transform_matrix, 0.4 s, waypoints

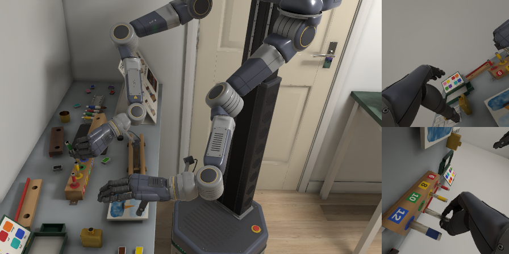R 654 -172 108, 65 -67 -36, 71 70 -2, 2, tips 13 35 124, 16 58 125, 7 45 63, -10 43 56, -22 42 51. L 691 147 151, 48 -43 -76, -57 51 -65, 96, tips 15 12 123, 21 -106 124, 4 -106 125, -13 -107 122, -28 -104 102. Base. Camera 1025 670 788, -62 -56 -54, -70 71 7
right matrix: -0.264 0.709 0.653 0.654 0.241 0.704 -0.667 -0.172 -0.934 -0.019 -0.357 0.108; gripper: 0.002; thumb: 0.013 0.035 0.124; index: 0.016 0.058 0.125; middle: 0.007 0.045 0.063; ring: -0.010 0.043 0.056; little: -0.022 0.042 0.051
left matrix: -0.669 -0.567 0.481 0.691 -0.743 0.508 -0.435 0.147 0.002 -0.648 -0.762 0.151; gripper: 0.096; thumb: 0.015 0.012 0.123; index: 0.021 -0.106 0.124; middle: 0.004 -0.106 0.125; ring: -0.013 -0.107 0.122; little: -0.028 -0.104 0.102
base: 0.000 0.000 0.000

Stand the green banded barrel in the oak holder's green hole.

right matrix: -0.191 0.728 0.658 0.651 0.314 0.681 -0.662 -0.171 -0.930 0.080 -0.359 0.093; gripper: 0.000; thumb: 0.015 0.046 0.120; index: 0.018 0.048 0.122; middle: 0.007 0.046 0.063; ring: -0.011 0.042 0.056
left matrix: -0.669 -0.567 0.480 0.691 -0.743 0.509 -0.434 0.147 0.002 -0.647 -0.762 0.151
